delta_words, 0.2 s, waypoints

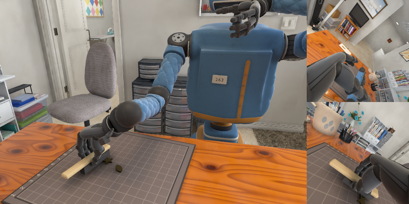R -206 398 533, -21 98 4, -86 -21 46, 21, tips 17 23 124, 25 60 125, 6 60 125, -14 61 121. L 234 -3 711, -98 19 -7, -13 -32 94, 96, tips 17 13 122, 29 -106 123, 6 -107 125, -18 -107 121. Camera 443, 0 37 93, 100 1 0

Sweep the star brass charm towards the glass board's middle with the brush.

R right 17 near 13 tipaway 0 close 15t502529490i499486495m500490496r500498499 L right 0 tipaway 0
